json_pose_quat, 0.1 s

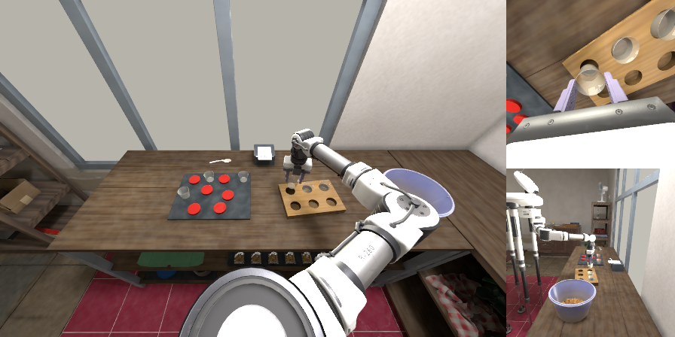R 758 -194 870, -1 -2 -100, -21 -98 2, 50. Base. Head -1 45. Camera 251 -1 1456, 70 -1 -71, -1 -100 0
{"arm": {"position": [0.758, -0.194, 0.870], "rotation": [0.008, 0.994, -0.107, -0.002], "gripper": 0.050}, "base": [0.000, 0.000, 0.000], "head": [-0.014, 0.789]}

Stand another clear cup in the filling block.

{"arm": {"position": [0.759, -0.194, 0.870], "rotation": [0.035, 0.994, -0.107, -0.004], "gripper": 0.044}}
